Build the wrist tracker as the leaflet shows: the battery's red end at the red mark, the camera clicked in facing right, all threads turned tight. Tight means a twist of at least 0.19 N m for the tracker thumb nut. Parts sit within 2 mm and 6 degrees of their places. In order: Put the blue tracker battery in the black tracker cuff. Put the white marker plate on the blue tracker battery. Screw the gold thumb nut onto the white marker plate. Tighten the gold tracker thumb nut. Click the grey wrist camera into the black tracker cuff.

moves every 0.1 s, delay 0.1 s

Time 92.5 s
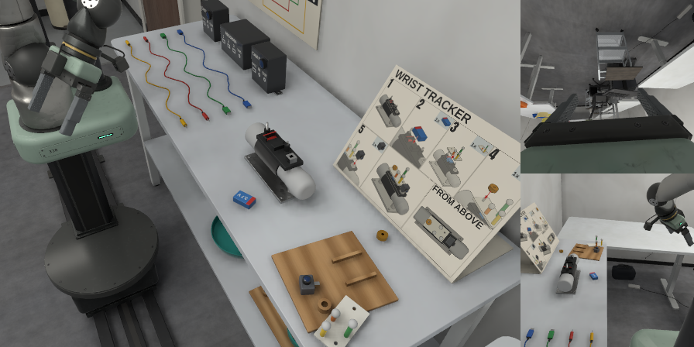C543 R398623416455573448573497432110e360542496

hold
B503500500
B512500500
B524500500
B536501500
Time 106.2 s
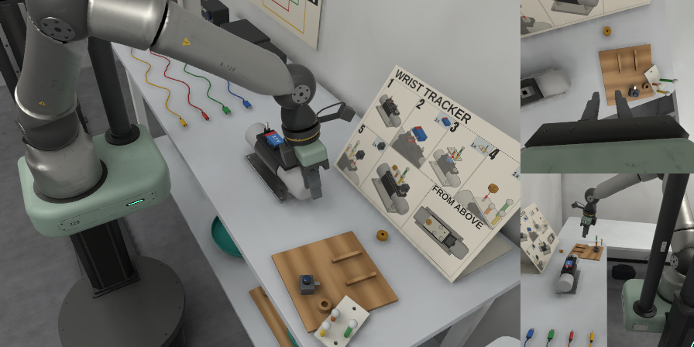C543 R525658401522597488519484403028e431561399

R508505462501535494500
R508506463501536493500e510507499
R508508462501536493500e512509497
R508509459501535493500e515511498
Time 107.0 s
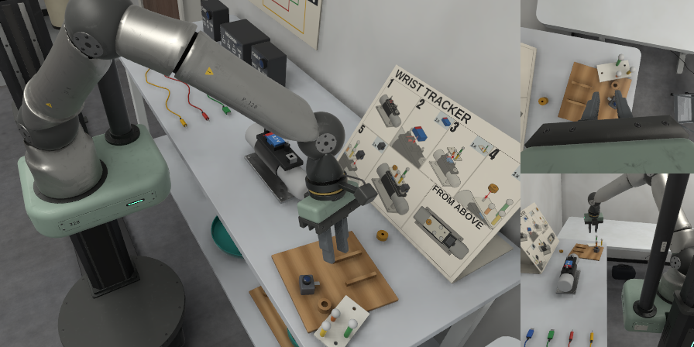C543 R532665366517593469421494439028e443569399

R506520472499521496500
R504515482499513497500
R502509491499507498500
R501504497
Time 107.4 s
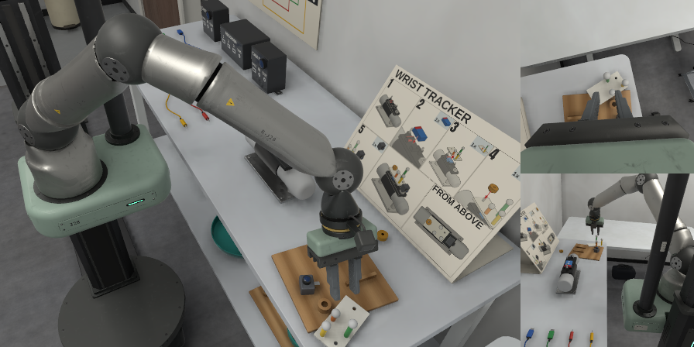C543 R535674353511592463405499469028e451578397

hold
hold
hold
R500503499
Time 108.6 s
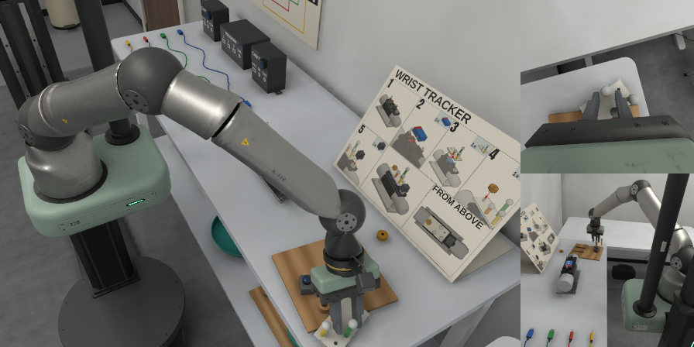C543 R537691346511592463405499470028e457590392

R501506497
R500502500
R500501500500500499500
hold
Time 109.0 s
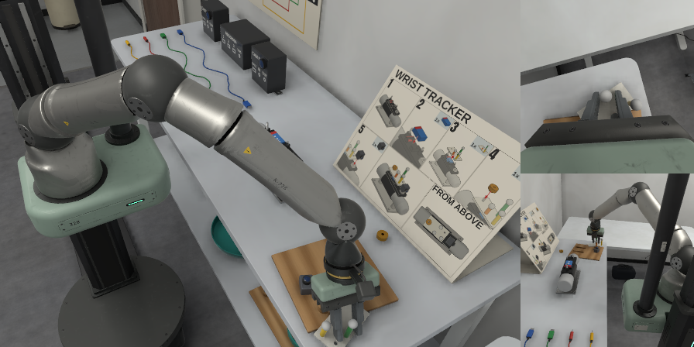C543 R537693345512592463405500470028e458591392

R500499500500500500472
hold
hold
hold
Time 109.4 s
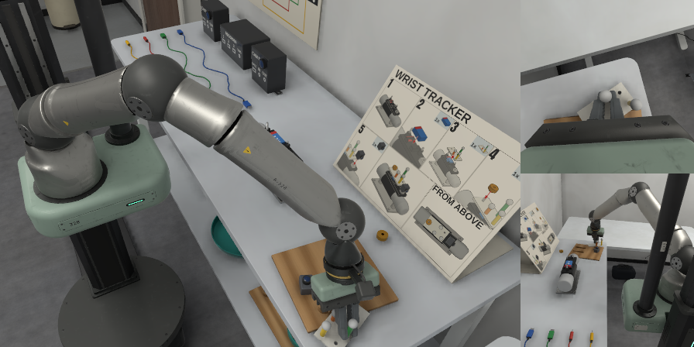C543 R537693345512592463405500470009e458591392

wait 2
R500497500
R500493501500499500500
R498485506500498499500
R497478513501496499500e488481502
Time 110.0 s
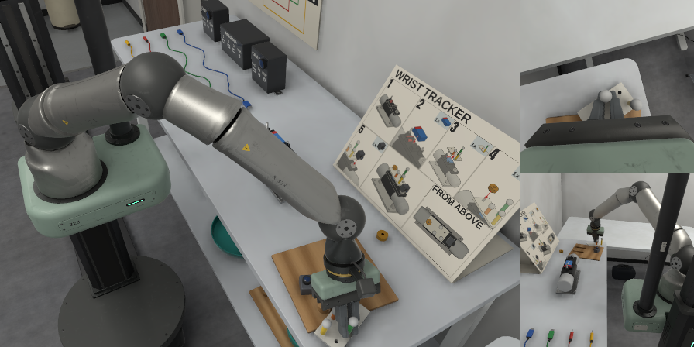C543 R537691346512592463405500469009e457590392

R496472524502494499500e483474505
R494471533502491498500e480469509
R492472543503488498500
R490475548503486498500
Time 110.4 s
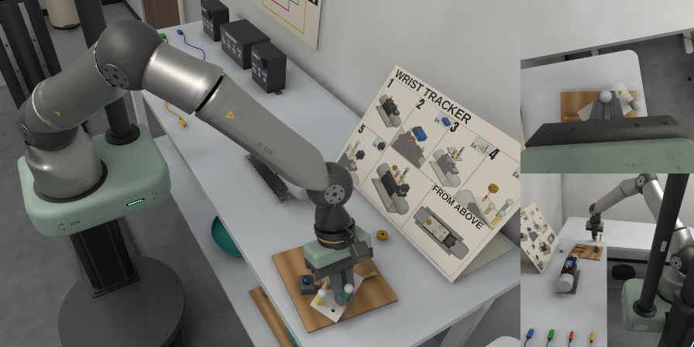C543 R534677360520592468410504456009e448575396

R491478551503484497500
R491480553502483496500
R490482553501482497500
R490483554501481497500
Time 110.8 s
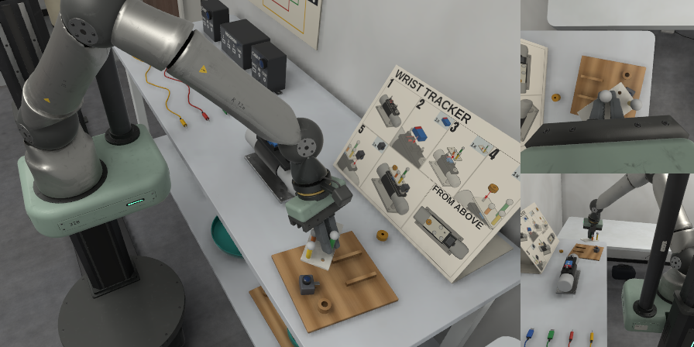C543 R530668383532592476425510435009e438563404

R490484553500481497500
R489485553499481497500
R489486554498481497500e480485515
R489486554498481497500
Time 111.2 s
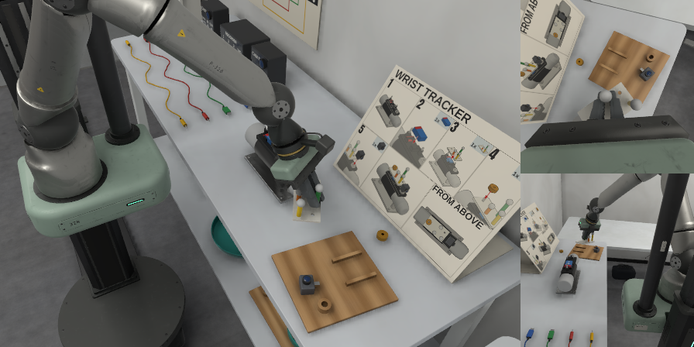C543 R525662407542589486447511416009e428555411

R489488554497482497500
R489489555496483498500
R489490555496484498500
R489492554496485498500
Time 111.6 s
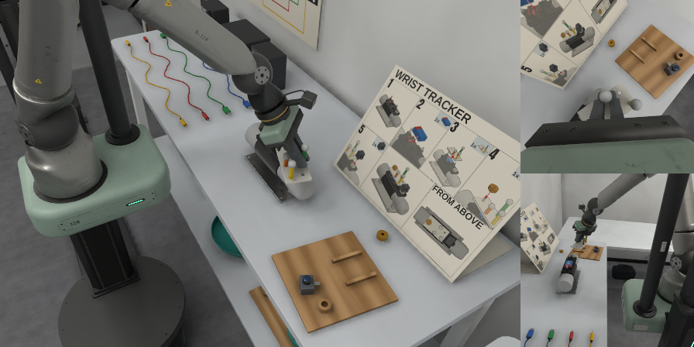C543 R521656431549587493472508404009e422550421

R488495554496486499500
R488498553496488500500
R490503546497490500500
R492507538497492499500
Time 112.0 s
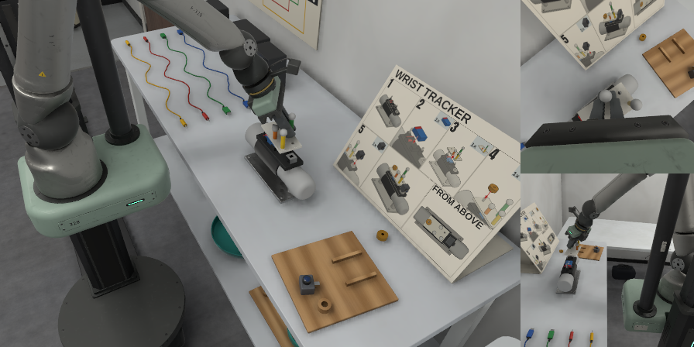C543 R516655451551586496488503401009e420548427

R494508526498495499500
R496506516499497500500
R499504506
R500502502
